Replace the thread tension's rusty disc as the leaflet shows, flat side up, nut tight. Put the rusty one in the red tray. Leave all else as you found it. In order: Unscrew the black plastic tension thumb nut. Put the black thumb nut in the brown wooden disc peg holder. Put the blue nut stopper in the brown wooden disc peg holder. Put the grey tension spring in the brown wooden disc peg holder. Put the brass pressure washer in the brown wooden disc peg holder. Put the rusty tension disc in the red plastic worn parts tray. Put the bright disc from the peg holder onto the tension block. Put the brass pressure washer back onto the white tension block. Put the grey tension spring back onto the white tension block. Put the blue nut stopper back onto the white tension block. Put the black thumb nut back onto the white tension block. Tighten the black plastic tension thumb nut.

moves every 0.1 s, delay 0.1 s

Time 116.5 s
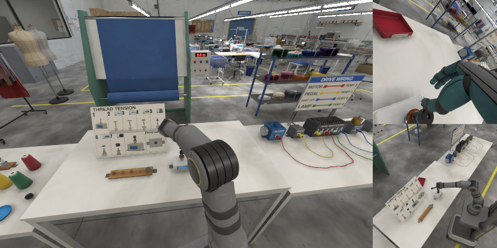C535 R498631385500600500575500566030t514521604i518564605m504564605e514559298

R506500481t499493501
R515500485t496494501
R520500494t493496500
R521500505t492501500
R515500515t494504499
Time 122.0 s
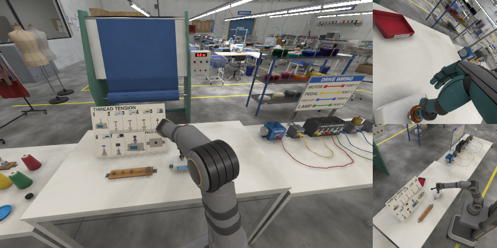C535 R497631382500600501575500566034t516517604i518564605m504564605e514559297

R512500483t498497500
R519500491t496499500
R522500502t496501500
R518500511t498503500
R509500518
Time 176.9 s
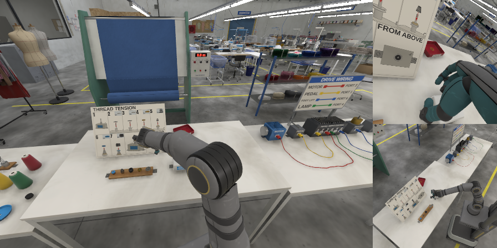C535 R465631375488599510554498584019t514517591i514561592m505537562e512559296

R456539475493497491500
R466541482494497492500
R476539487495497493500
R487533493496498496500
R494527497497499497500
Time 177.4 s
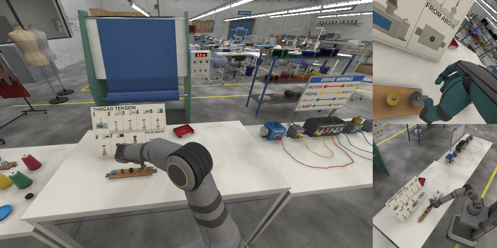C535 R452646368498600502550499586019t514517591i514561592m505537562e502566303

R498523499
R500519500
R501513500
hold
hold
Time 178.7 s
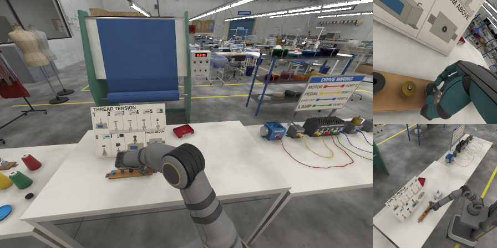C535 R451654367500600500550500587013t514521591i515557592m505537562e499570307

Rt500501498i500496498m500500499
R500500500m500500498
R500496500t500503499i500496499m500500497
R500491500
R500486500i501495498m500500498
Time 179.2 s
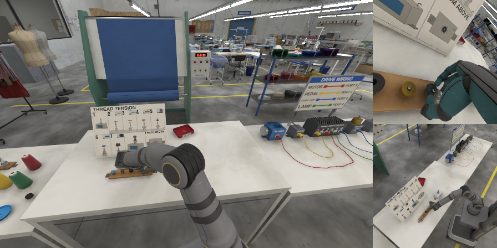C535 R451653367500600500550500587012t514522590i514556592m505537559e499570306

R502482500t500503499i501494498m500500498
R508478502
R516476504500501500500e511487489
R531474508500503500500
R544473511
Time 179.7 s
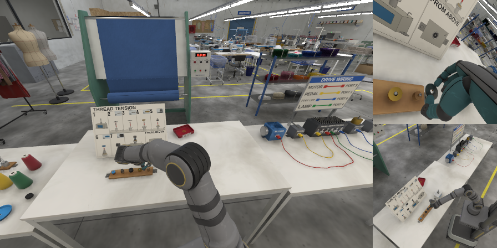C535 R453646368500600500550500586012t514521591i514556592m505537557e501567304

R556473513500504500500
R561473514500504500500
R563473514500504500500
R562474515500504500500
R559476514500504500500
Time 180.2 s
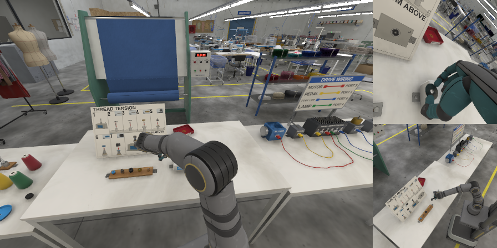C535 R477635373499600500555500584012t514521591i514556592m505537557e513559297

R552481512
R540493509500503499500
R527504506
R514507504
hold
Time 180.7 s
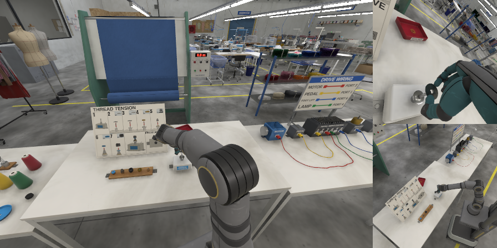C535 R494630377500600500558500581012t514521591i514556592m505537557e519555291

hold
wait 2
R501501501
R501502501
R501504501
R501504501
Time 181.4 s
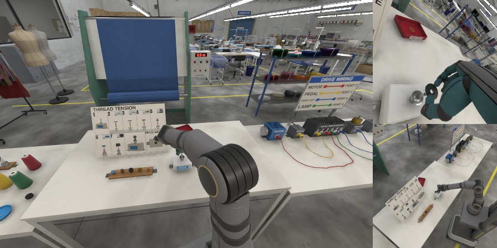C535 R495632377500600500558500581012t514521591i514556592m505537557e519556291

R501505500
R501505500
R500506500
R500508501
R500510501
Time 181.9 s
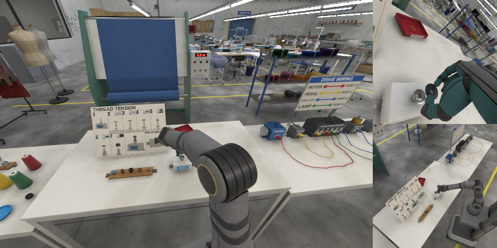C535 R495634377500600500558500581012t514521591i514556592m505537557e519556292

R500511501
R500512500
R501513500
R501513500
R500512500
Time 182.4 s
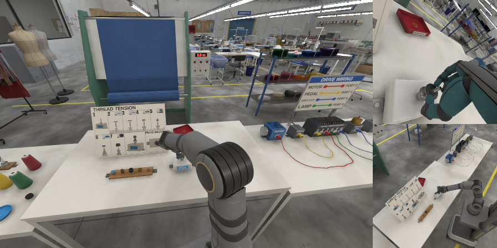C535 R496639377500600500558500581012t514521591i514556592m505537557e518557294

R500508501
hold
hold
R501500500
hold
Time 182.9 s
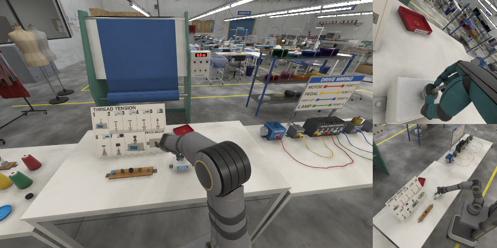C535 R495641377500600500558500581012t514521591i514556592m505537557e518557295

hold
Rt499502500i500496500
Rt500498506i499503508m500500501
Rt499487512i498518513m500500502
R500502500t499475512i497527511m500500504
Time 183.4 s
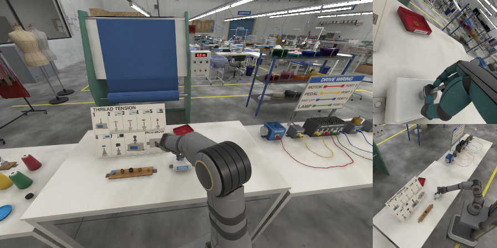C535 R496641377500600500558500581019t514518597i513562601m505537558e518557295

Rt500475507i500525504m500500504
Rt500481501
Rt499491499i501507499
Rt499496499
Ri500502499
R500495501t500506501i500495501
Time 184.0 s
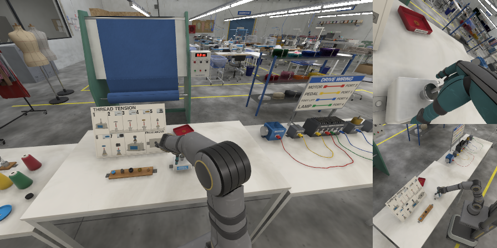C535 R495642377500600500558500581059t513490603i513587605m505537562e518557295

R500486501t500512501i500489501
R501477500501501501500t500512501i500489500
R501470500502502502500t500511500
R496468498506506505500t500511500i500493499
R489471495510510507500t500511500i500489500
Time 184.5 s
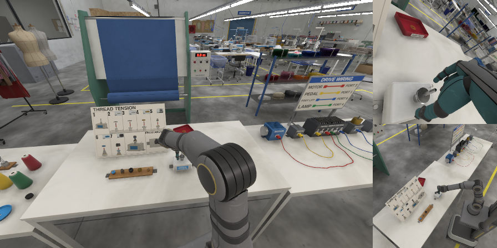C535 R495634377499600502560499580037t513505605i513573605m505537562e519556292

R478482490513513509500t500510500i500488500
R467496486515514510500t500508500i500495500
R458508483515515510500t500501500i500496500
R452515482516515511500t500503500
R450518481516515511500t500503499i500495499
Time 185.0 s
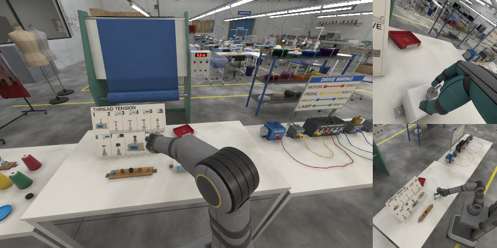C535 R483630373488597522574494567021t513516605i513562606m505537562e518555288

R449519480516515511500t500511498i501488498m500500498
R449520480516515511500t500501500i500501500m500500501
R449520480516516511500i500504501m500500501
R449520481516516511500
R449519481516515511500
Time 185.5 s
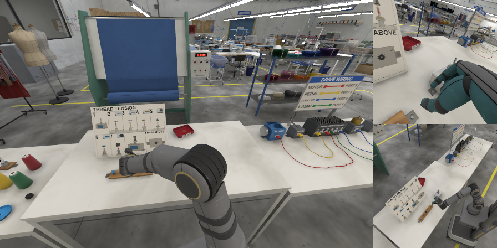C535 R459638365482585550589493545016t513519605i513560606m505537562e504561296

R451521483516515511500
R454523487516515511500
R463525495514513509500
R475523504511510508500
R487520510508507505500
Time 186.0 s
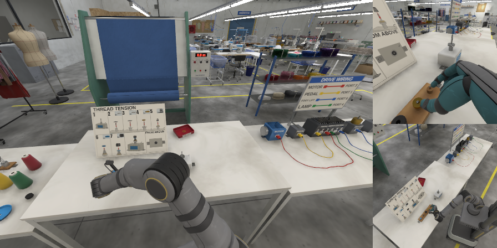C535 R442647361483570570597498525017t513519605i513560606m505537562e487574301

R494517513
R498513511
hold
hold
hold
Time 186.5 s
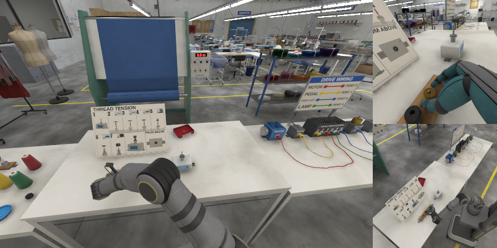C535 R440652365484566573598500521017t513519605i513560606m505537562e483580303

R501500501
hold
Rt500504500i500496500
Rt500506500i500494500
Rt500506500i500494500
Rt500505500i500494500
Rt500502500
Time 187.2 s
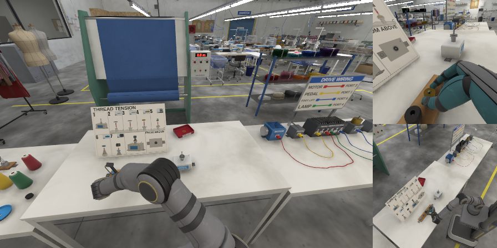C535 R440652365484566573598500521009t513524605i513555606m505537562e483580303

Rt500504499i500495499m500500499
Rt500507498i501492497m500500497
R500496500
R500491500t500509498i501491498m500500497
R501486501i501492498m500500497
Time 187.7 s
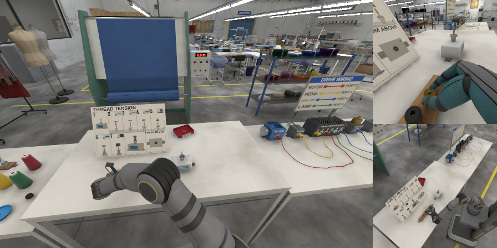C535 R440652365484566573598500521008t513524605i513553605m506537560e484580303

R502483501
R508479502500499500500m500500497
R516477503500498500500
R531475507500497500500
R545476510500496500500t501509498m500501498
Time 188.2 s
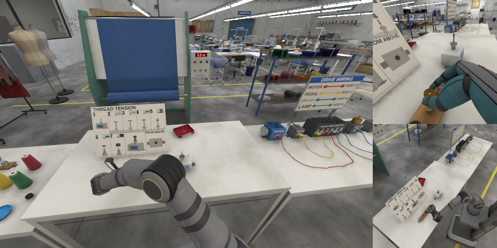C535 R443644366483566573597500523008t512524605i513553606m506537556e487575302

R557477512500496500500
R562478513500496500500
R564478513499496500500
R565479513499496500500
R566478513499495500500
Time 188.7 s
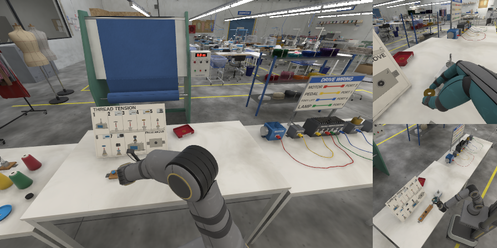C535 R466635371478566572596500529008t512525605i513553606m506538554e503561295

R564479513500495500500
R560482512500496500500
R552487511500497500500
R539497508
R526505506500499499500
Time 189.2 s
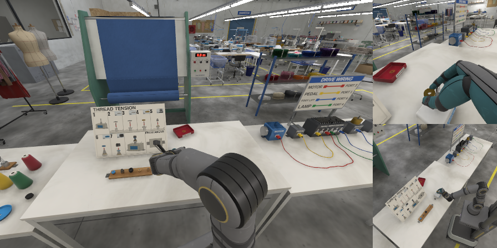C535 R492627376473566570593501536008t512525605i513553606m506538554e519553281

R514508503
R506505502
hold
hold
hold
hold
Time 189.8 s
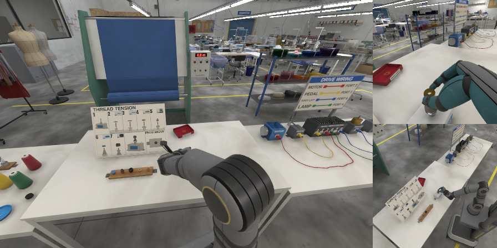C535 R495629376473566570593500536008t512525605i513553606m506538554e520553282

hold
R500500501
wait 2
R501501502
R501501502500499501500
R501503502
R501503501
R500504501
R500504501
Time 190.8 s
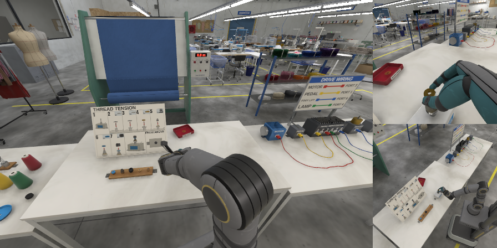C535 R495630377472566570593501537008t512525605i513553606m506538554e520553282

R500505500
R501506500
R501508500
R500510501
R500511501
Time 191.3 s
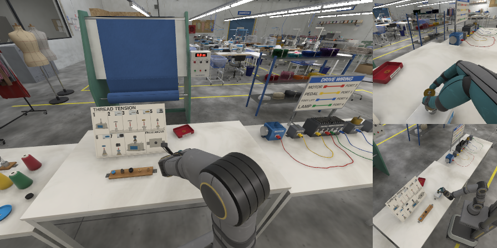C535 R495633377472566570593501537008t512525605i513553606m506538554e519554284

R500511501
R500511501
R500511501
hold
hold
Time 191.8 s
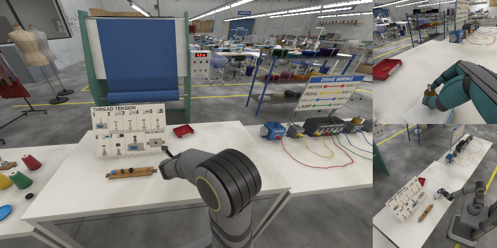C535 R495637377472566570593501537008t512525605i513553606m506538554e517555287

hold
Rt502509498
R500501501
hold
hold
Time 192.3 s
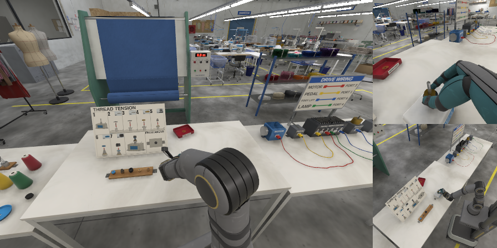C535 R495638377472566570593501537008t513525605i513553606m506538554e517555287

Rt501504499i501496499
Rt499500500i500499500
Rt500499500i500501500
Rt500498500i500501500
Rt500498500i500502500
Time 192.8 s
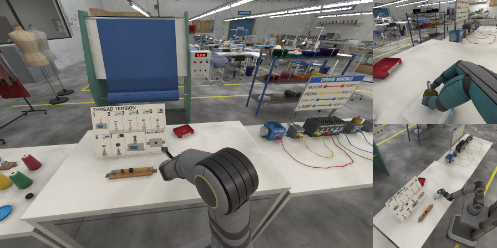C535 R495638377472566570593501537010t513524605i513554606m506538554e517555287

Rt500497500i500503500
Rt500496500i500505500m500500502
Rt500498500i500503500m500498504
Rm500499506
Ri500500499
